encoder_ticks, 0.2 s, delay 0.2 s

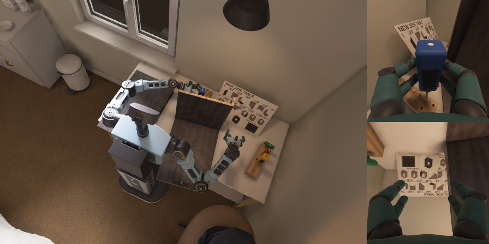R joints -28 39 80 131 82 -94 -99, 330 -510 1017, 77 0 -64, 0 100 0, 86, tips 18 -51 131, 19 51 131, -19 51 131, -19 -52 131. L joints 74 13 -81 73 -57 23 -141, 567 -184 958, 22 -94 -26, -97 -24 2, 34, tips 18 27 131, 19 -23 129, -19 -24 129, -19 27 132. Torso joints 607. Base. Camera -347 -316 2448, 40 10 -91, 40 -91 8
1726,2495,2960,3537,2976,980,916,86,18,-51,131,19,51,131,-19,51,131,-19,-52,131,2885,2195,1128,2875,1395,2314,448,34,18,27,131,19,-23,129,-19,-24,129,-19,27,132,607,0,0,2048

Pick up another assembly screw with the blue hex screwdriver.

1726,2493,2961,3538,2977,979,916,86,18,-51,131,19,51,131,-19,51,131,-19,-51,131,2879,2202,1129,2887,1394,2309,446,19,18,-14,110,20,28,84,-18,27,86,-18,-29,90,608,0,0,2048
